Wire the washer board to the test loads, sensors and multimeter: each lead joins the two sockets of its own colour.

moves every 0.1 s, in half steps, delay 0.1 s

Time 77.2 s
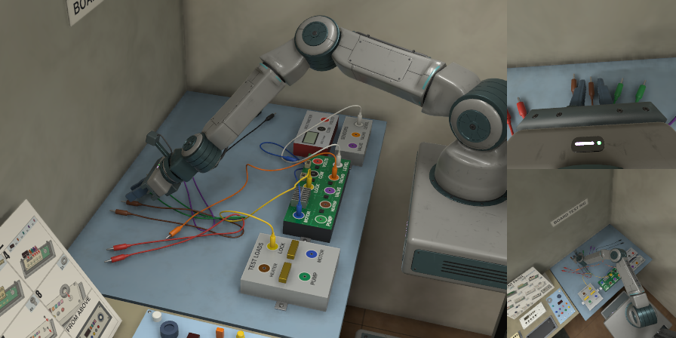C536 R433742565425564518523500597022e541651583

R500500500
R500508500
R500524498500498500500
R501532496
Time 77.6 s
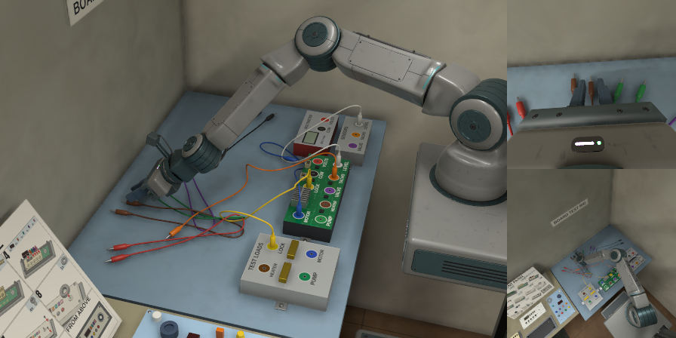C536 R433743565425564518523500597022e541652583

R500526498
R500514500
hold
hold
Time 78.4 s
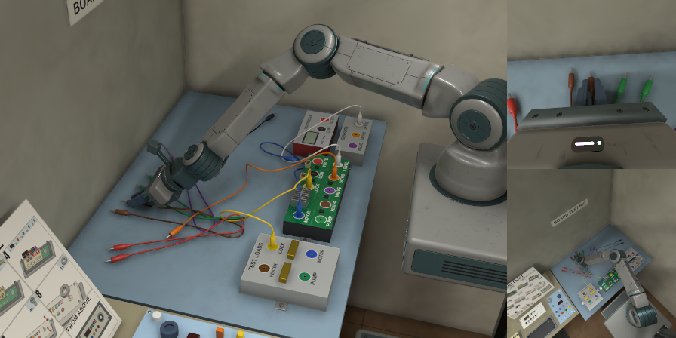C536 R434748564425564517522500597010e541656583

hold
hold
R502470500500492498500
R506442501501484496500
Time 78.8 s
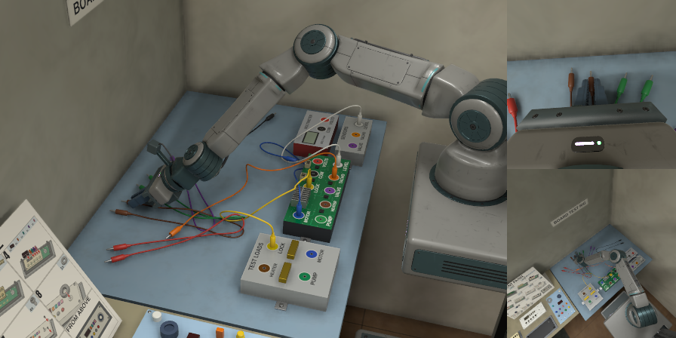C536 R434748564425564516522500598010e541656583

R523432505499474494500
R546442504498466491500
R565456504499462487500
R575470502501462486500
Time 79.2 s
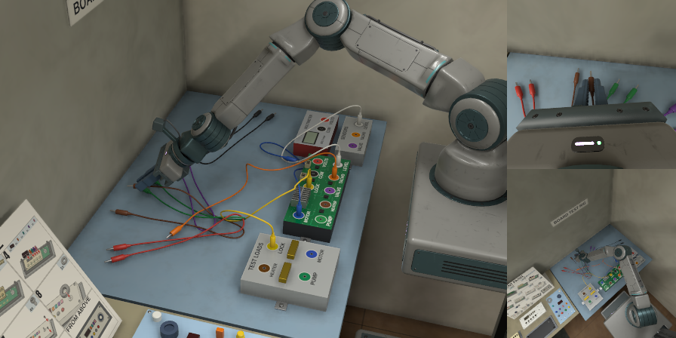C536 R440735565427568501501500600010e546641587

R580480499502462484500
R582484500502464482500
R582486500504464480500
R584486498506464481500
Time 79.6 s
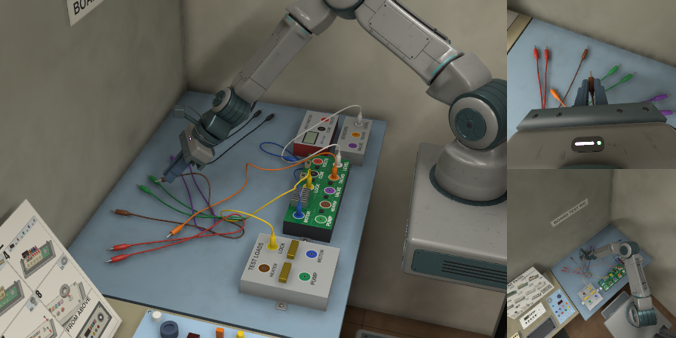C536 R457730566437576484475500597010e554624588

R585486496509466479500
R584486498509468477500
R583486496511468476500
R583484496514470474500
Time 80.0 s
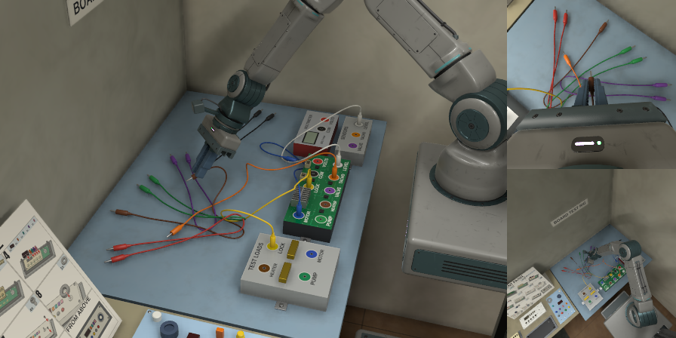C536 R475727565454586476452499588010e556609579

R581484495518472475500
R581484493520474476500
R581484493520474476500
R579484493522476474500e503460429
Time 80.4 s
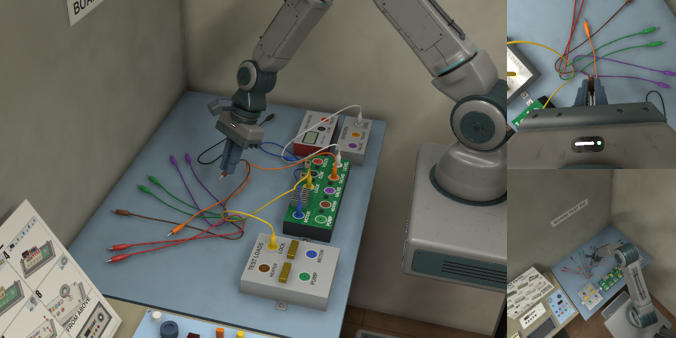C536 R493723564475595480435499576010e557597565

R578486491524478475500e502464425
R578486491526478475500
R576484488528480475500
R574486488530482476500
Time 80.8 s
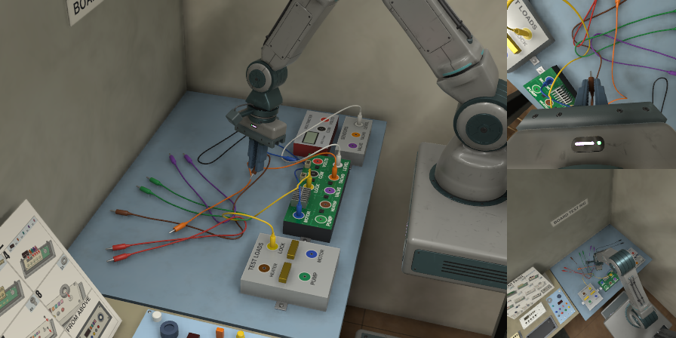C536 R509720563494600494423499564010e558589550

R574486488529484478500
R572486487531484478500
R570488487533486479500
R569488486533488479500
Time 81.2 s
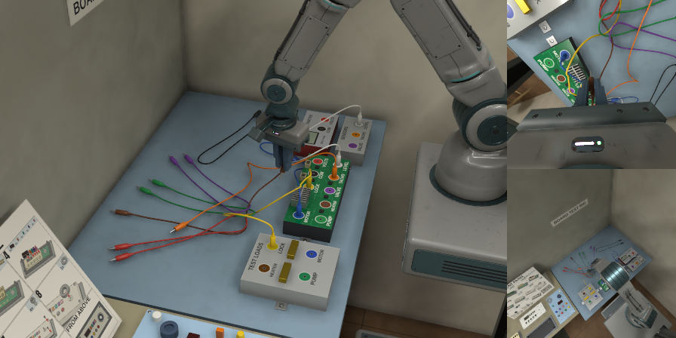C536 R525716560509598516416499555010e560584530

R569490486533488479500
R569494486535488481500
R565504486535490481500
R558516486535492481500
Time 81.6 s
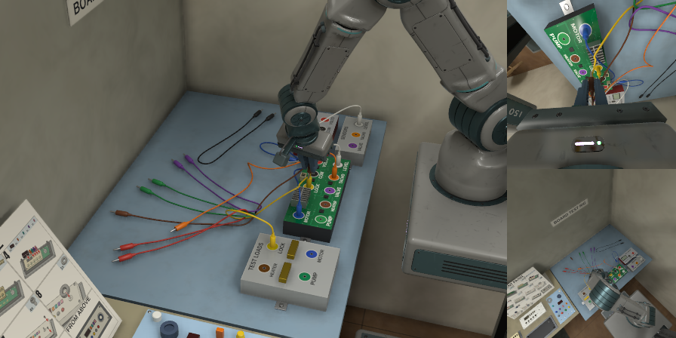C536 R540715557520589540412499547010e561585509

R543540489530494484500e466568402
R528558492523496489500e455584418
R515562495514498493500e456576447
R504552499e466554476
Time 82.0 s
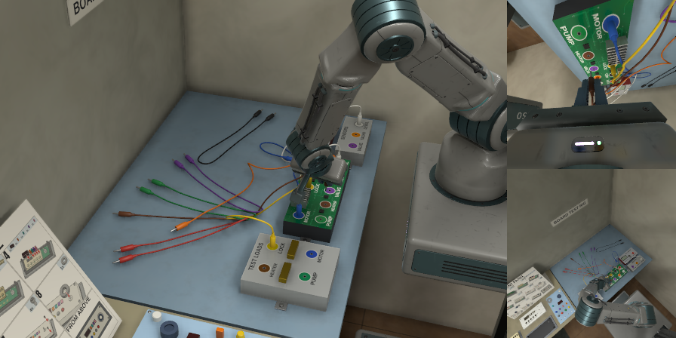C536 R548724555527577558410499544010e555598488

R500530500e480526496
R500510500498500502500e494506501
hold
hold
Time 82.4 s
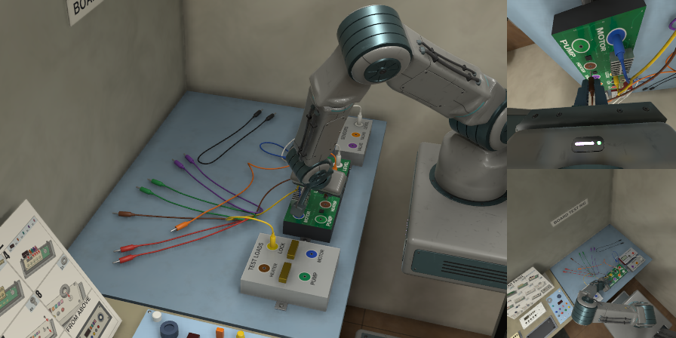C536 R548729555527576558410499543010e550606485

R498506498
R498512498
R498512498
R498510498
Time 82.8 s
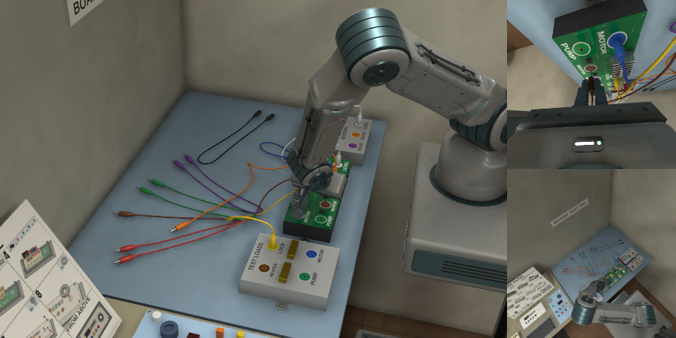C536 R548731554527576558410499543010e549607485

R500510500
R500510500
R500506500
hold
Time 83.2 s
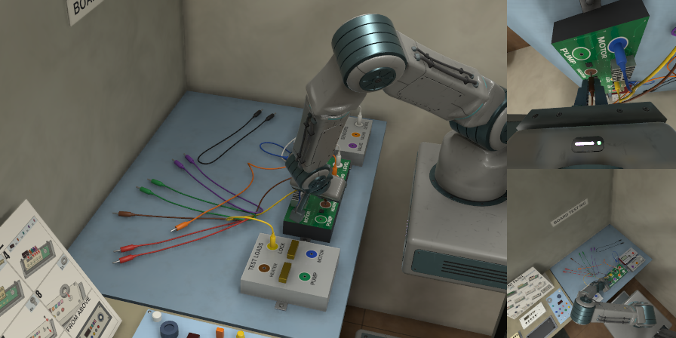C536 R548733554527576559410499543010e548609484

hold
R500510500
R500518500
R500524500
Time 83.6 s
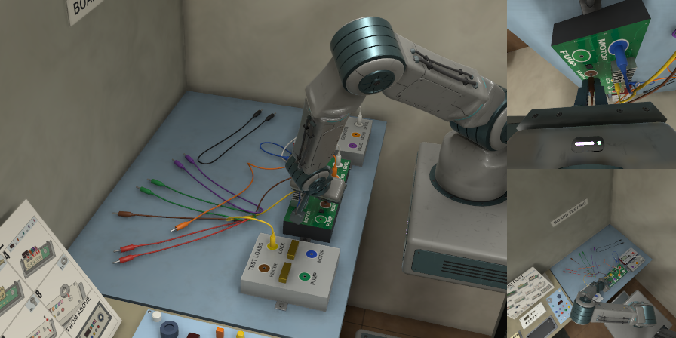C536 R548734554527576559410499543010e548610484

R500526500
R500522500
hold
hold
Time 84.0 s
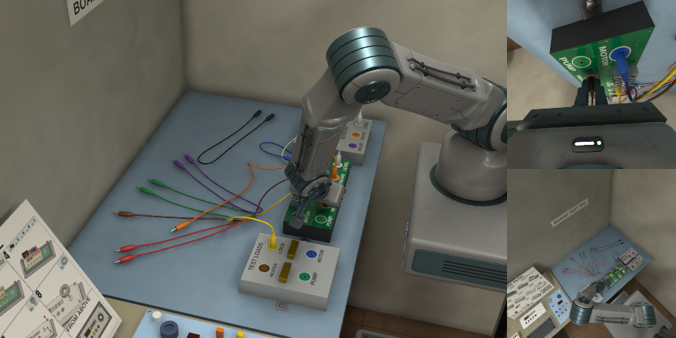C536 R548736554528575560410499543010e546613482

R500508500
R500500500
R500498500
hold
hold
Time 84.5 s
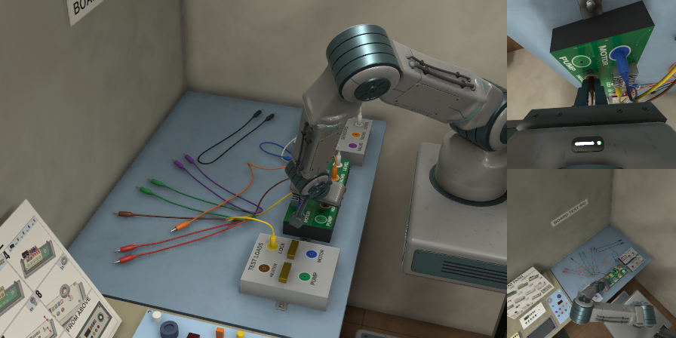C536 R548736554527576559410499543010e546612483

R498498498500500500512
hold
hold
R500498500
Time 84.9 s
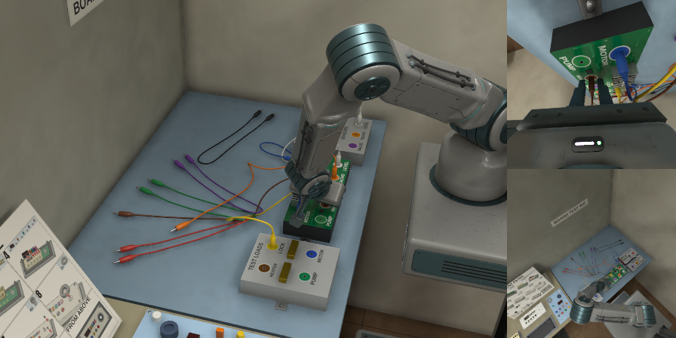C536 R548736554527576559410499543022e546612483

R497486495
R493462484
R483442476495502503500
R467434472484504507500
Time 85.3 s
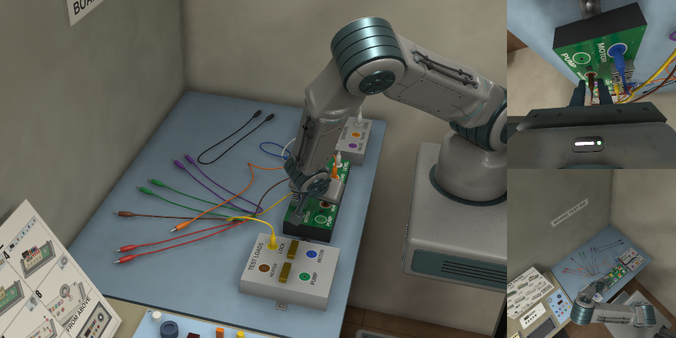C536 R547732553527576558410499543022e549608483

R452444475475508511500
R443464481470510514500
R435480488470510516500
R430492493469510518500
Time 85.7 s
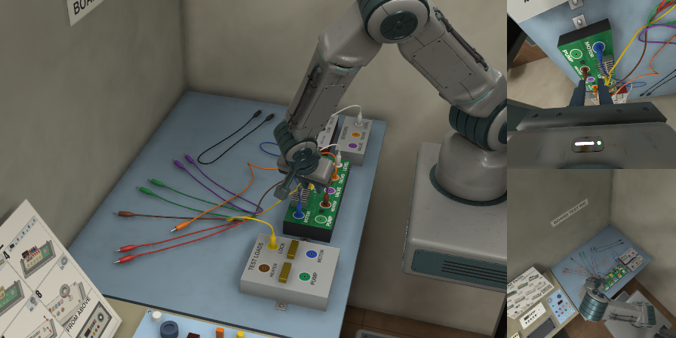C536 R538721547524587544412500548022e557592497

R429500495469508520500
R429504495469508520500
R429504495469510520500
R431506497469510520500e490500592
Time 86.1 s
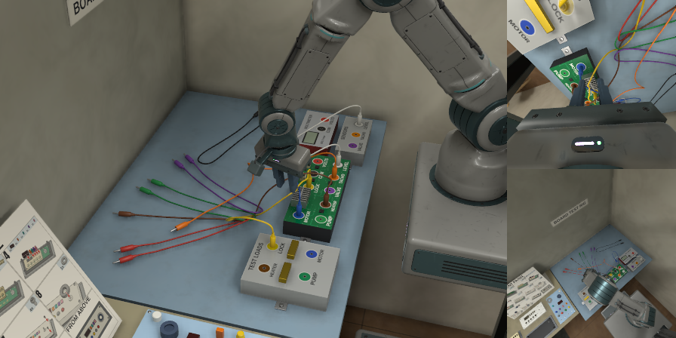C536 R523720546513597522416499554022e556587514

R433510497469510520500e491506594
R433512497471510522500
R431514497471510522500
R431514497471508522500
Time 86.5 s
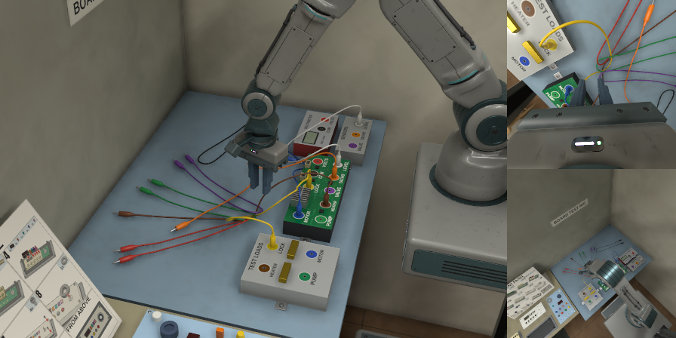C536 R508722545499600500420500560022e554589533

R433516497471508522500
R435516496472510525500
R435518496472510525500
R435518496472510525500
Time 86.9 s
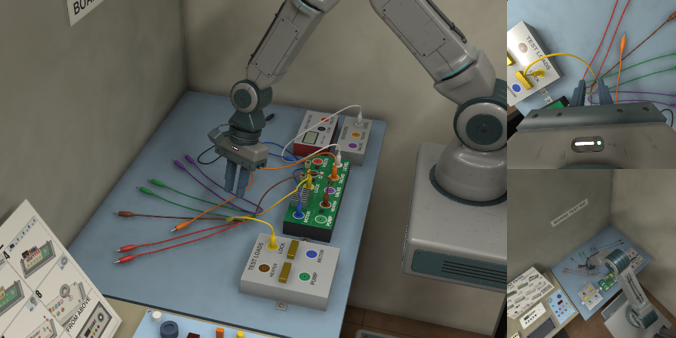C536 R494725544482596480424500565022e552595552

R433518497472510526500
R433516496472510526500
R435518496474510527500
R437522496474508527500
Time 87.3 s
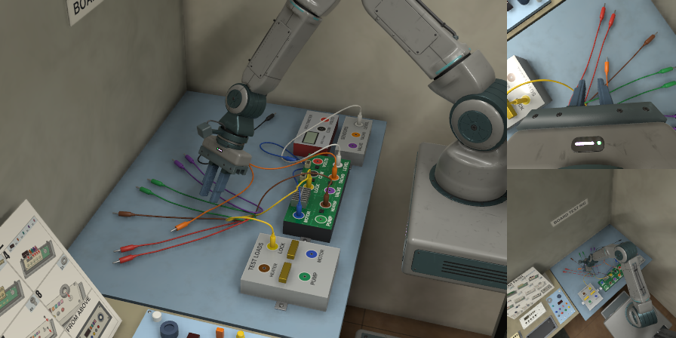C536 R479728544463586464429500571022e553608575

R441532497476508527500
R449542499476510525500
R466548499481508520500
R484550497489504512500
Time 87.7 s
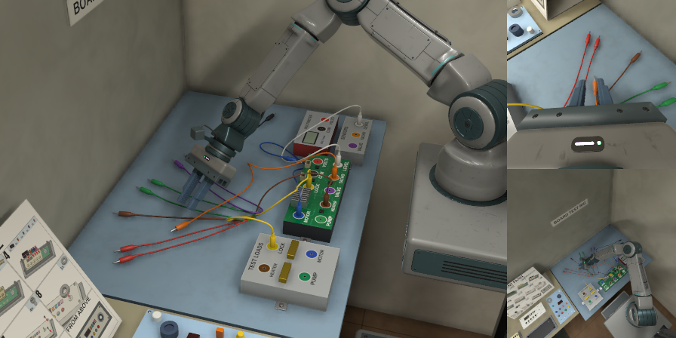C536 R466735544446569453434500575022e557633596

R497538493
R501520496
hold
hold
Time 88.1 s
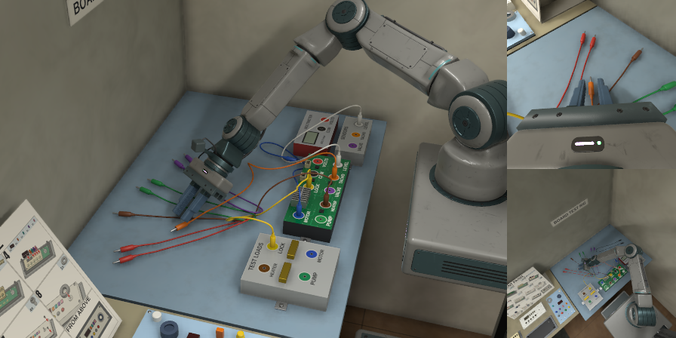C536 R464742544441564451436500577022e559647601

hold
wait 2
R501500496
hold
hold
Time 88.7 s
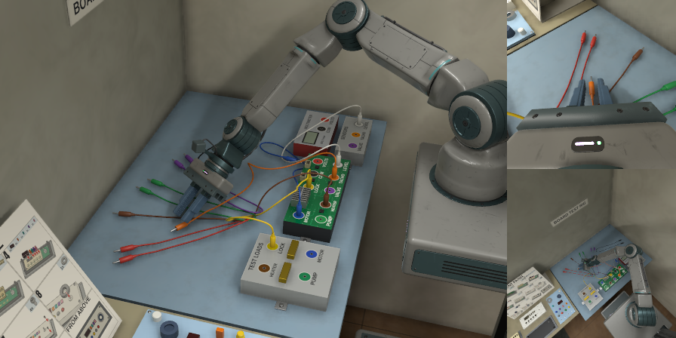C536 R465742543441564451436500577022e559647601

hold
R500516500
R500532500
R502532500
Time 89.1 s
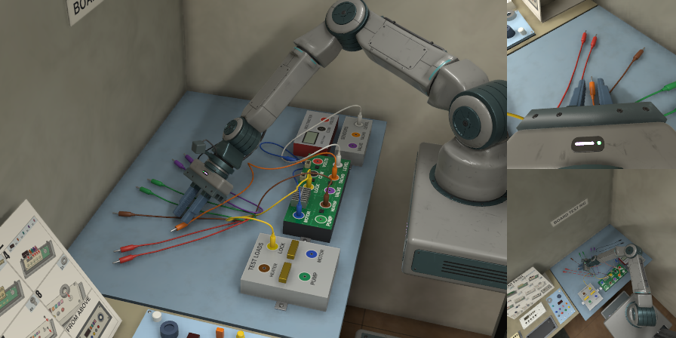C536 R465743543441564451436500577022e559648601

R502520502
R500508502
hold
R500502498500502500478
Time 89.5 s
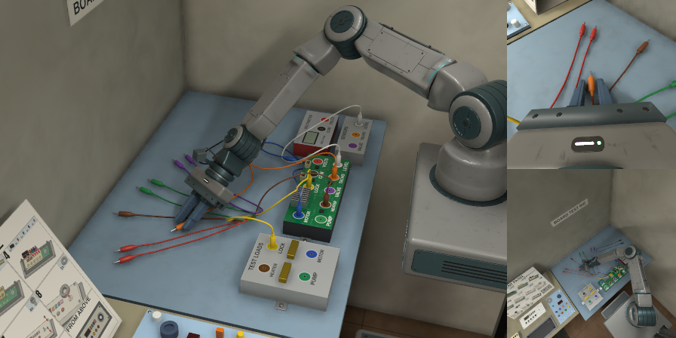C536 R465748543441564451436500576022e559653601

hold
R500502498
hold
hold
hold
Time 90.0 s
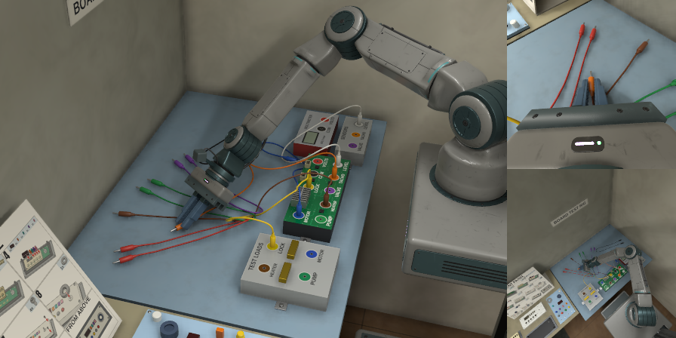C536 R465748543441564451436500577011e559653602

R500470500503494497500
R503440503508490492500
R524426522514484485500e484366453
R548432541518478482500e496362446
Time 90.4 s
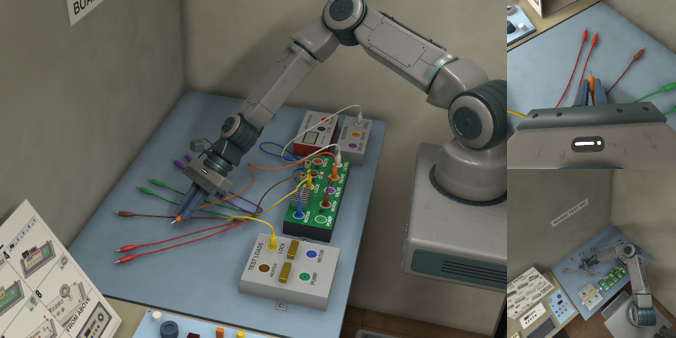C536 R465740544446568451432500574011e557643599

R565450559521476480500e504378446
R572468565523474479500e508404453
R578478566525474479500e509424459
R579482569527474481500
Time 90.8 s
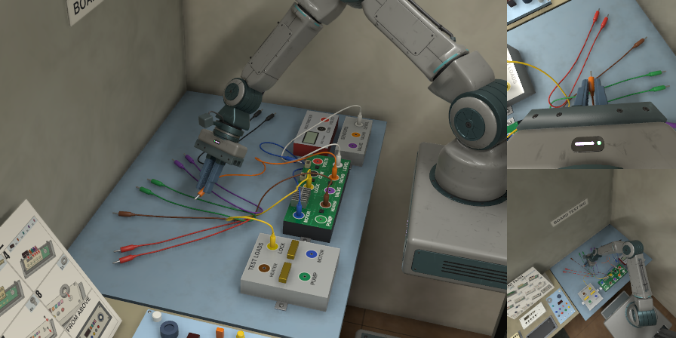C536 R479730556465582455420500561011e558618588

R578484566526474483500
R578486566526474483500
R578486566528474484500
R578484566530474486500
